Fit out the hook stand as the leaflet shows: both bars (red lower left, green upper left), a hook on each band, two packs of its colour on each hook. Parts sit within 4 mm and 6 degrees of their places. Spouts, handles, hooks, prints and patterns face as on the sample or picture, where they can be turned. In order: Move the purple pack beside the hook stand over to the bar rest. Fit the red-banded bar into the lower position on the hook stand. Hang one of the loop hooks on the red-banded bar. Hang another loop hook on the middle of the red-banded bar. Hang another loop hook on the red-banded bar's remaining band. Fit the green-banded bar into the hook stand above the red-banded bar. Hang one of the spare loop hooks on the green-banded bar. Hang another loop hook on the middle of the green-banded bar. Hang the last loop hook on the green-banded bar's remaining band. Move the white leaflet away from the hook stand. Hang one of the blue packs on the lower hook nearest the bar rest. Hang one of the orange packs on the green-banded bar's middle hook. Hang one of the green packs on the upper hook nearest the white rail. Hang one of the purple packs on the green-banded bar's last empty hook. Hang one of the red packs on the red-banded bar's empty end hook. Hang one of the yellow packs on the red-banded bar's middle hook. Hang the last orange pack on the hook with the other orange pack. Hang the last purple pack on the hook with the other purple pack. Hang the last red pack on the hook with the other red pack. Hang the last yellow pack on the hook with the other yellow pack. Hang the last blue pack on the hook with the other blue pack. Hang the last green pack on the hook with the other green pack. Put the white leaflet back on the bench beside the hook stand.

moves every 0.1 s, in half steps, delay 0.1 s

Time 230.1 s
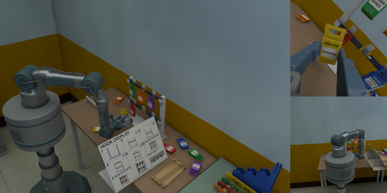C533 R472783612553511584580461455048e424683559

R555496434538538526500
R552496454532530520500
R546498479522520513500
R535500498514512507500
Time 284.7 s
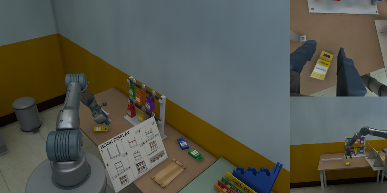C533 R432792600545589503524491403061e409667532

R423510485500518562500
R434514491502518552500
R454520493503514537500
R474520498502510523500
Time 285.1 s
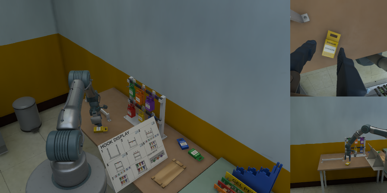C533 R417795598508600499514498401061e415662531

R490512499502506512500
hold
hold
hold
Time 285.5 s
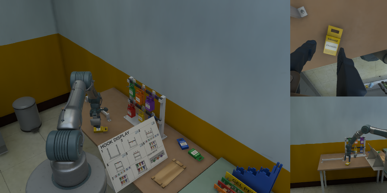C533 R415797598500600500511500401061e417663532

hold
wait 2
R500518496500498500500
R501540494500496500500
R501550494502496500500
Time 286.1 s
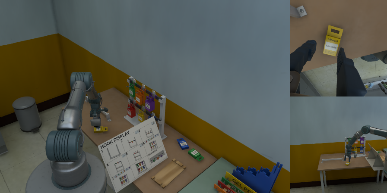C533 R415800598500600500512500401061e417665532

R500542498
R500536498
R500528498
R500516500
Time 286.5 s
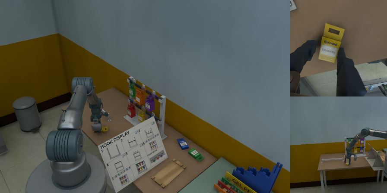C533 R415809598500600501513501401061e417673533

hold
hold
R501496496500498500483
hold
R500496498500500500500
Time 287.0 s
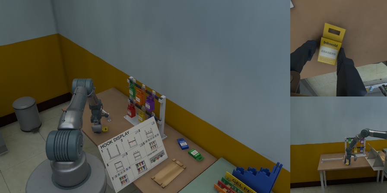C533 R415811598500600501514501401061e417675533

hold
hold
hold
hold
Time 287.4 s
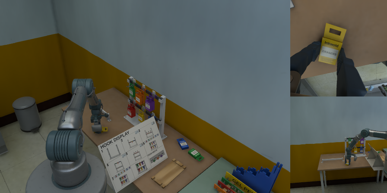C533 R415811598500600501514501401048e417675533

hold
R501482496
R503464494500500498500
R512450485497498492500
R524446473492496485500
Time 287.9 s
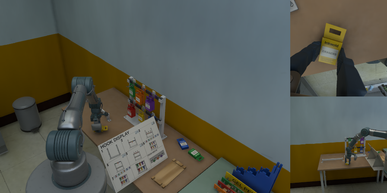C533 R416806597501600501514501401048e417672533

R545444454485494476500
R562444438479492467500
R568448434478492462500
R560454442483492462500
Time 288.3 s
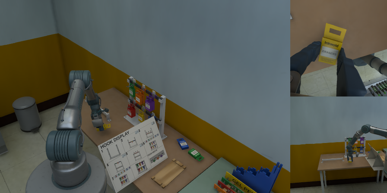C533 R425796588519598490517487402048e416662531

R546466458488494471500
R529478472490496479500
R516488485
hold
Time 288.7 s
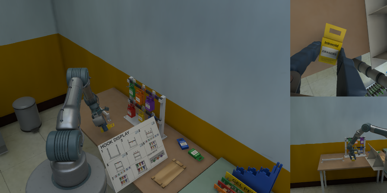C533 R433790580537591484517476405048e414657530

hold
hold
B500495500
B502483500
B504468500
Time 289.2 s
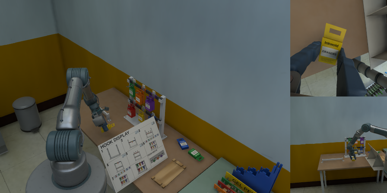C533 R434790580538591483517475405048e414657530

B505457500
B505455500
B504464500
B502481500
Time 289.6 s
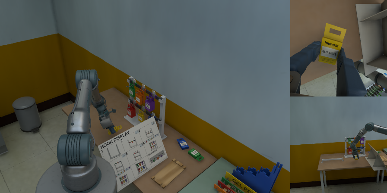C533 R449790573537591483517476405048e429657523

B503489500
B508481500
B515467501
B518457501
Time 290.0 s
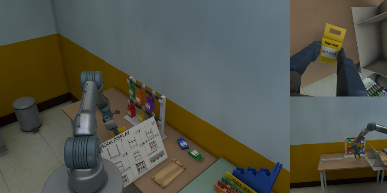C533 R455790571538591483517475405048e436658521

B519455501
B516462500
B510477500
hold
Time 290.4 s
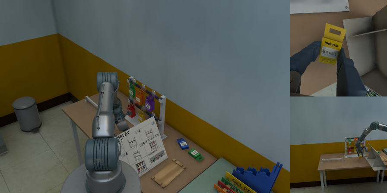C533 R475790568537591484518476405048e455657518

hold
hold
hold
hold
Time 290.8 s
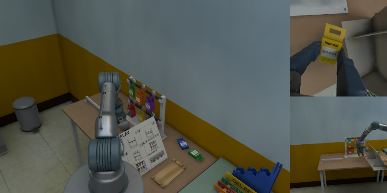C533 R476790568538591483518475405048e456657518

hold
hold
hold
R503496503501494490500
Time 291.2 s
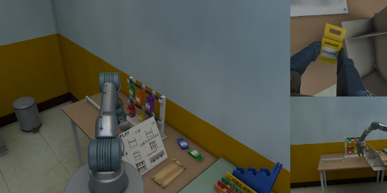C533 R476790568538591483517476405048e457657518

R508494508501488480500
R512494516504480464500
R518492523507474452500
R517490528512472445500
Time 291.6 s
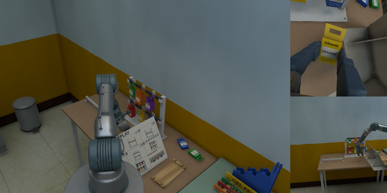C533 R478789571554583490522474406048e452660518

R516488533517470444500
R514486534520468445500
R513486536524466447500
R510486540530464450500
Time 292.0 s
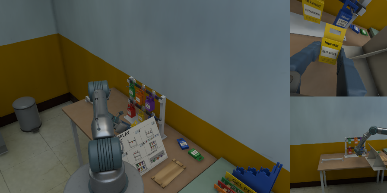C533 R481787578582557512532474409048e442670518

R509486543534462453500
R511484547540462461500
R514484549542462466500
R518486550541464476500
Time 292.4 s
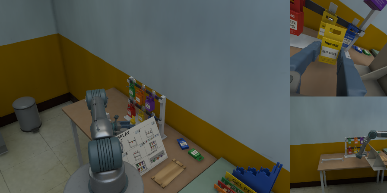C533 R483785588587523544548485413048e438683518

R518488545539468485500
R519490532529476493500
R516494521517484495500
R511496509508492498500
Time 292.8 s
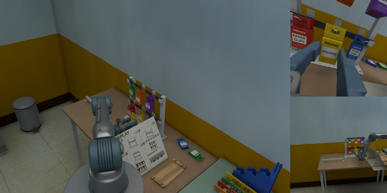C533 R487783597578502563563499422048e443694519

hold
hold
hold
hold
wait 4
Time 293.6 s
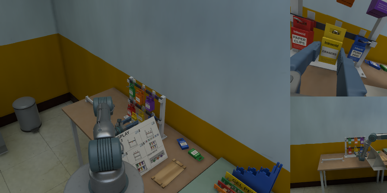C533 R488783597576501565565500424048e445695519

R508496503502498500500
R515496510504498498500
R519498513
R518498511
R515498509
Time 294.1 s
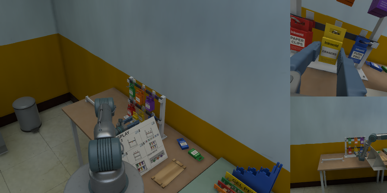C533 R490783600576499565565500424048e447697519

R513500508
R513502508
R515502509
R517500510
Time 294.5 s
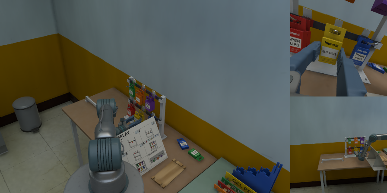C533 R493784602576499565565500424048e449699519

R516500513
R511502506
R504502501
hold
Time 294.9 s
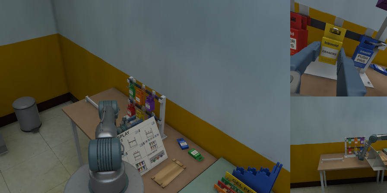C533 R496785605576499565565500424048e452701519

hold
hold
R500498498
hold
hold
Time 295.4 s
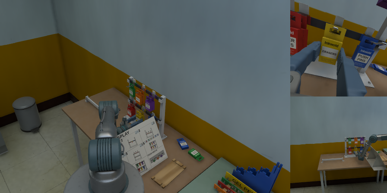C533 R496785605576499565565501424048e452702519

hold
R500498496500500500513
hold
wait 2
R501494498
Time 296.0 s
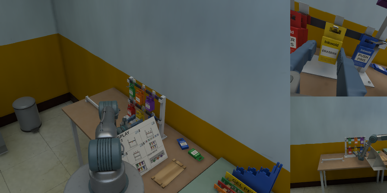C533 R496786605576499565565500424061e452702519

hold
hold
R504498495
hold
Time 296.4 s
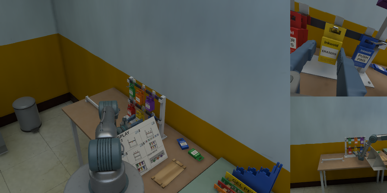C533 R496785605576499565565500424061e452702519

R502496494
hold
hold
hold
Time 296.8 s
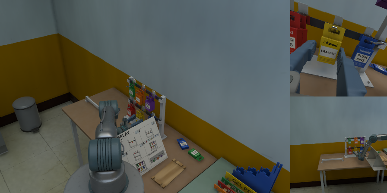C533 R496785604576499565565500424061e452701519

R487498484
R472496471
R463486456500506500500
R466470447500514500500
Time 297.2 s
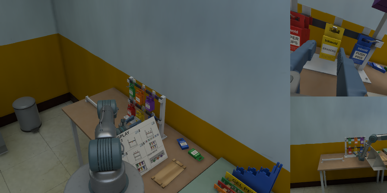C533 R492785601576499565565500424061e450700519

R478442437500526498500
R489416427500538496500
R505394421500548498500
R517384418500554502500
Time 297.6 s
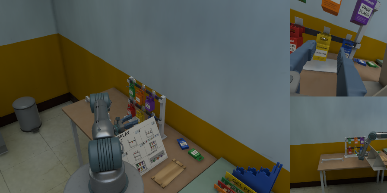C533 R488773587587498549549499413061e441689519

R530380418502560506500
R534384418503562510500
R543390416504566517500
R550396414505566522500
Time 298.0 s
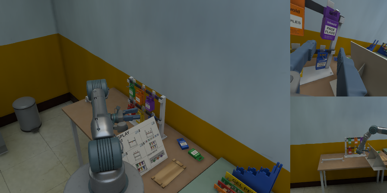C533 R494750571599503511511502401061e440668518

R555414416505566527500
R561436419506564534500
R569464426510560539500
R572488432515556542500
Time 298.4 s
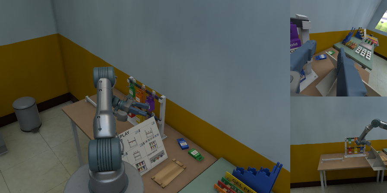C533 R506734555592525468467502406061e451648514

R574514441521554543500
R573528450525552545500
R570542461528548546500
R569550471532546544500
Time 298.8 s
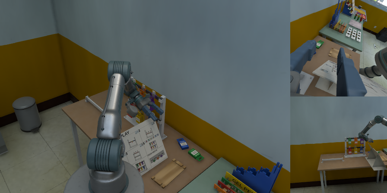C533 R521738544562556445434499425061e471638510

R572558484537544542500
R575566498541544538500
R578578513545540533500
R579588530546534528500
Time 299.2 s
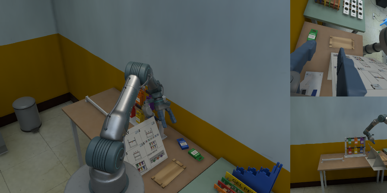C533 R536752542523583450414493449061e492638505

R579596544546528521500
R574600552544522515500
R566604556542516509500
R561604556542514505500
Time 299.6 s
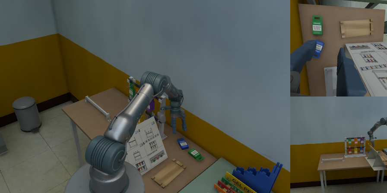C533 R552772552502597475407493464061e511649502

R549602551536512501500
R536594542528508499500
R520574528517504499500
R508550515511502499500
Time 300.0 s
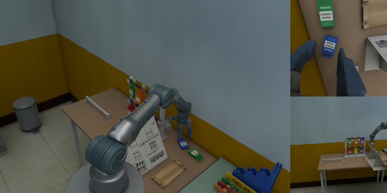C533 R563792562499600497404498471061e520667502

R498524506
hold
R496498499
hold
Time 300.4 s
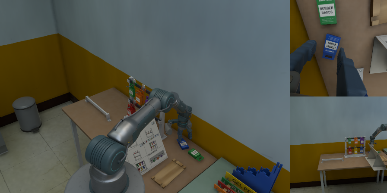C533 R563797563499600500404499471061e521673502

hold
hold
R496498499
R494498498
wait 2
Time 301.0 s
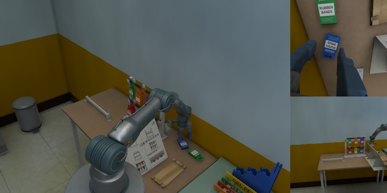C533 R563798563499600500404499471061e521673502

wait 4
R498518499501500498500
R498538499
R499548498502500499500
R501542498
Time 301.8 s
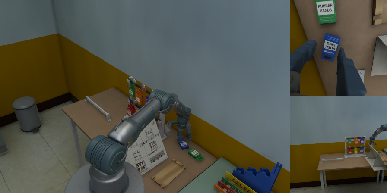C533 R563802563500600500404500471061e521677502

R501534498
R500528500
R499516498
hold
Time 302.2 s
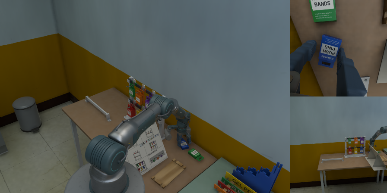C533 R563810564500600501404501471061e521684502

R499496498
hold
R498496499500500500483
hold
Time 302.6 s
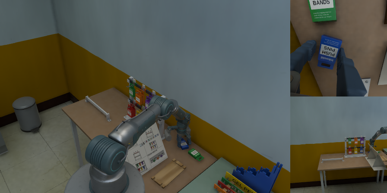C533 R563811564500600501404501471061e521685502

hold
R499498498
hold
hold
R499480498
